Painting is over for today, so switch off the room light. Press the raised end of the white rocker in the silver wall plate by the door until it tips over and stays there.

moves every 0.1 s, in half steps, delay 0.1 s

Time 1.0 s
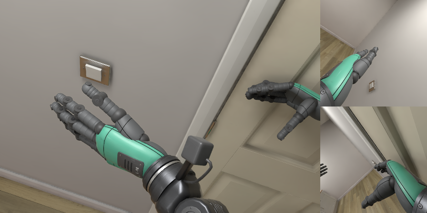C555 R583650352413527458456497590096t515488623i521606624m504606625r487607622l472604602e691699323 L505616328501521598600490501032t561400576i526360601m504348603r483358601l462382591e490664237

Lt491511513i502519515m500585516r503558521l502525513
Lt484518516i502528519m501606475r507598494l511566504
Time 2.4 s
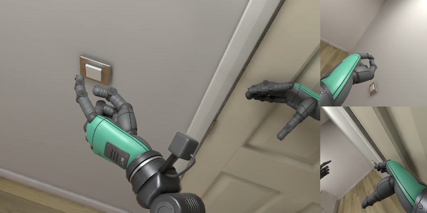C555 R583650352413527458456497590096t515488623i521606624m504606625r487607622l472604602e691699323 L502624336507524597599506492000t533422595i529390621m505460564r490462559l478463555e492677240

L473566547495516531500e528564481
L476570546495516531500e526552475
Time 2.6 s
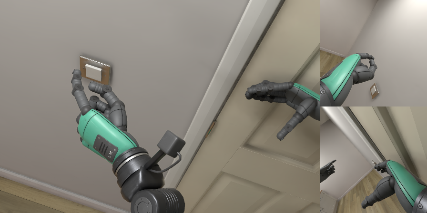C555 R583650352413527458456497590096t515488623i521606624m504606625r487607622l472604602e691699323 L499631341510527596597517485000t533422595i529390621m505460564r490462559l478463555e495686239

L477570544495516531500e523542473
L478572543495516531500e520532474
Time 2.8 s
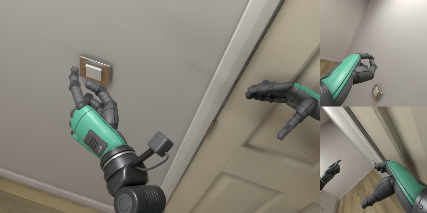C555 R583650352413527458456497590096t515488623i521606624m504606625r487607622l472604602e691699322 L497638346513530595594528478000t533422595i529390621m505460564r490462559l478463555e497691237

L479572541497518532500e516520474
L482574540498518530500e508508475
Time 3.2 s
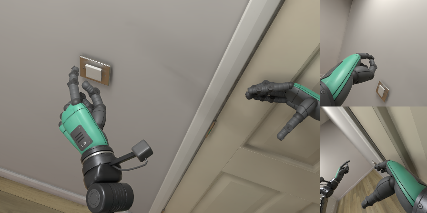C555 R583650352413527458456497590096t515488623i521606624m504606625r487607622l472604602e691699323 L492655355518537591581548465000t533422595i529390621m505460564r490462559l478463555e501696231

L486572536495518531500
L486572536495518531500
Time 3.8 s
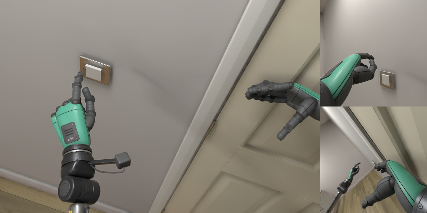C555 R583650352413527458456497590096t515488623i521606624m504606625r487607622l472604602e691699323 L487681368520549585548570448000t533422595i529390621m505460564r490462559l478463555e495686232

L486566531495516531500
L487562529496516529500
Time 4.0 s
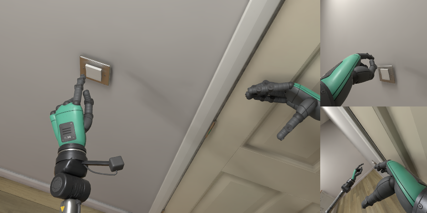C555 R583650352413527458456497590096t515488623i521606624m504606625r487607622l472604602e691699323 L486687370519552583539573445000t533422595i529390621m505460564r490462559l478463555e494684234

L488556528495516527500
L492546520495512522500
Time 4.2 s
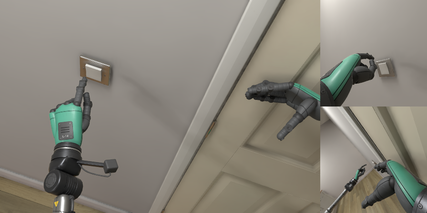C555 R583650352413527458456497590096t515488623i521606624m504606625r487607622l472604602e691699323 L485694373518556581527576441000t533422595i529390621m505460564r490462559l478463555e493682238

L495534513496508516500
L498520508497506510500
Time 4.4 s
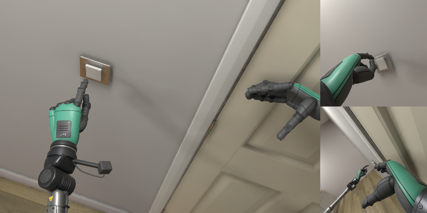C555 R583650352413527458456497590096t515488623i521606624m504606625r487607622l472604602e691699323 L483700376517559579516578439000t533422595i529390621m505460564r490462559l478463555e492680243

L500508504
hold
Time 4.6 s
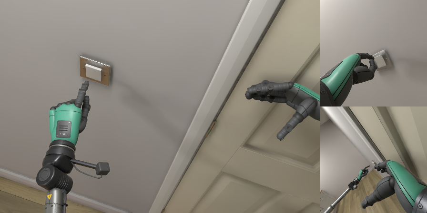C555 R583650352413527458456497590096t515488623i521606624m504606625r487607622l472604602e691699323 L483701377517560578513578438000t533422595i529390621m505460564r490462559l478463555e492680243

L501500498
hold
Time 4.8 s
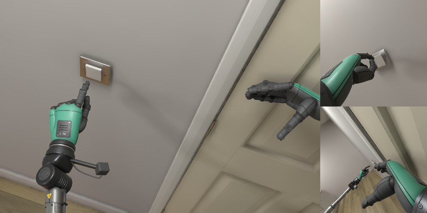C555 R583650352413527458456497590096t515488623i521606624m504606625r487607622l472604602e691699323 L483702377517560578512577438000t533422595i529390621m505460564r490462559l478463555e492680244

hold
L500500509
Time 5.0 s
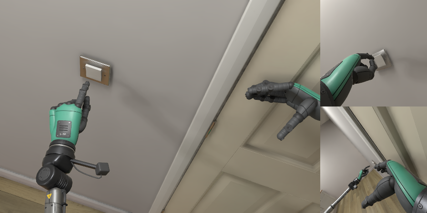C555 R583650352413527458456497590096t515488623i521606624m504606625r487607622l472604602e691699323 L483702377517560578512577438000t533422595i529390621m505460564r490462559l478463555e492680244

L502504521
L506506532
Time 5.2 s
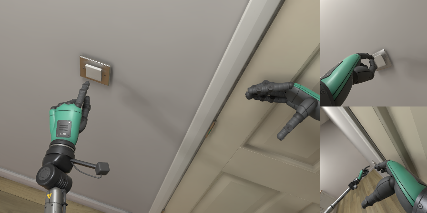C555 R583650352413527458456497590096t515488623i521606624m504606625r487607622l472604602e691699323 L483702377517560578512577438000t533422595i529390621m505460564r490462559l478463555e492680244

L505508539
L508504538
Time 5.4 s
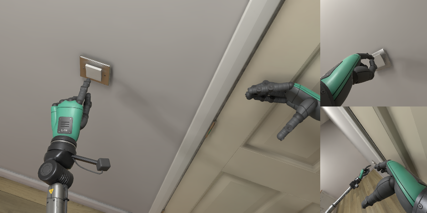C555 R583650352413527458456497590096t515488623i521606624m504606625r487607622l472604602e691699323 L483703381517560578512577438000t533422595i529390621m505460564r490462559l478463555e493681248

L508500533
L509498527
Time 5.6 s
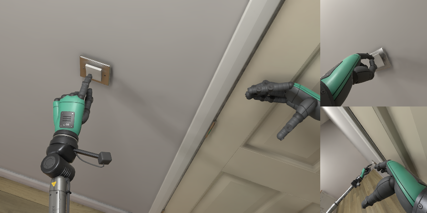C555 R583650352413527458456497590096t515488623i521606624m504606625r487607622l472604602e691699323 L484703385517560578512577438000t533422595i529390621m505460564r490462559l478463555e494682252

L506498523
L506500519
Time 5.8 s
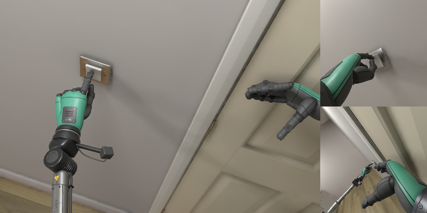C555 R583650352413527458456497590096t515488623i521606624m504606625r487607622l472604602e691699323 L485703388517560578512577438000t533422595i529390621m505460564r490462559l478463555e494683255

L507502517
L507504517
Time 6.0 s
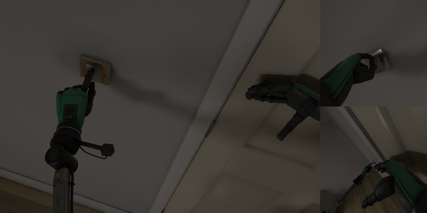C555 R583650352413527458456496590096t515488623i521606624m504606625r487607622l472604602e691699323 L485703389517559579512578438000t533422595i529392622m505460564r490462559l478463555e495683256

L507506517i500496499
Li500495498
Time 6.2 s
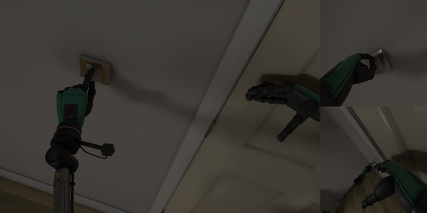C555 R583650351413527458456496589096t515488623i521606624m504606625r487607622l472604602e691699323 L485702390517559579513579439000t533422595i529394623m505460564r490462559l478463555e495684257

hold
Li500493497
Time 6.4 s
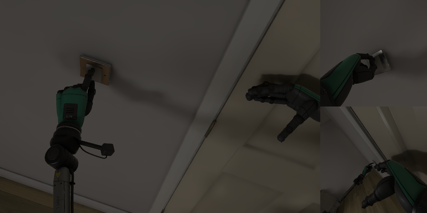C555 R583650351413527458456496590096t515488623i521606624m504606625r487607622l472604602e691699323 L485702390517558580513579440000t533422595i529395623m505460564r490462559l478463555e495684257

L506508505i500491497
L501508489i500490497
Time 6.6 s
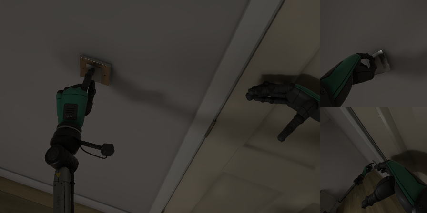C555 R583650351413527458456496590096t515488623i521606624m504606625r487607622l472604602e691699323 L485702390517558580513579440000t533422595i529395622m505460564r490462559l478463555e495684257

L492506462
L482502434i500497499
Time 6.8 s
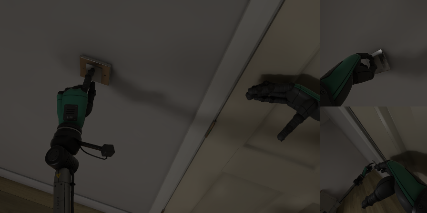C555 R583650352413527458456497590096t515488623i521606624m504606625r487607622l472604602e691699323 L485703389517559579512578439000t533422595i528389621m505460564r490462559l478463555e495684256

L476498416i500503501
L475498413500500500500i500504502
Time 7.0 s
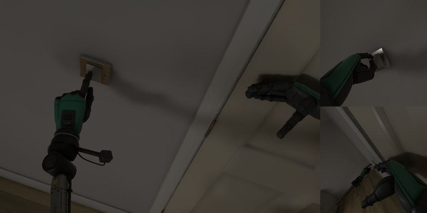C555 R584651353413527458456497590096t515488623i521606624m504606625r487607622l472604602e691699323 L483704383517560578513578438000t533422595i529385620m505460564r490462559l478463555e493682250

R500498496 L481498427
L488500449i500502501
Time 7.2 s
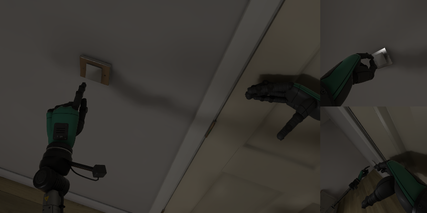C555 R583650352413527458455497589096t515488623i521606624m504606625r487607622l472604602e691699323 L480703374516560579513578438000t533422595i529388621m505460564r490462559l478463555e492680241

L495500475
L499500493
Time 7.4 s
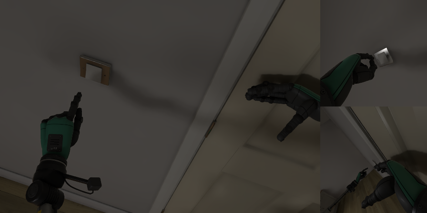C555 R583650352413527458456496590096t515488623i521606624m504606625r487607622l472604602e691699323 L479703367516560579513578438000t533422595i529389621m505460564r490462559l478463555e492677236

hold
hold
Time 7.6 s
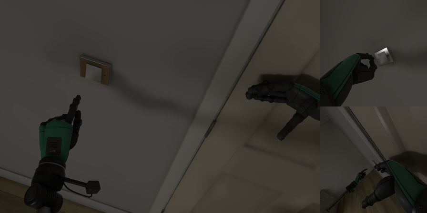C555 R583650352413527458456497590096t515488623i521606624m504606625r487607622l472604602e691699323 L479703367517560578513578438000t533422595i528390622m505460564r490462559l478463555e492676235

hold
hold
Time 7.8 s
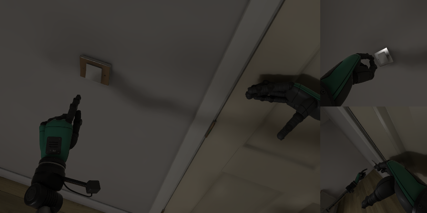C555 R583650352413527458456497590096t515488623i521606624m504606625r487607622l472604602e691699323 L479703367517560578513578438000t533422595i528390622m505460564r490462559l478463555e492676235

hold
hold
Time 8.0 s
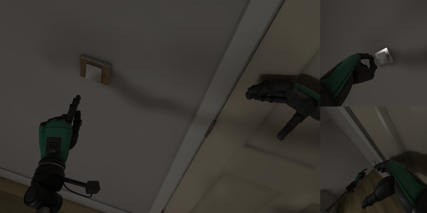C555 R583650352413527458456497590096t515488623i521606624m504606625r487607622l472604602e691699323 L479703366517560578513578438000t533422595i528390622m505460564r490462559l478463555e492676235

hold
hold
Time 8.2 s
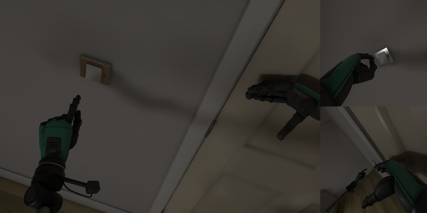C555 R583650352413527458456497590096t515488623i521606624m504606625r487607622l472604602e691699323 L479703367517560578513578438000t533422595i528390622m505460564r490462559l478463555e492676235

hold
hold
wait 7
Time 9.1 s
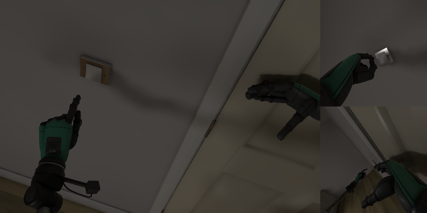C555 R583650352413527458456497590096t515488623i521606624m504606625r487607622l472604602e691699323 L479703366517560578513578438000t533422595i528390622m505460564r490462559l478463555e492676235

done
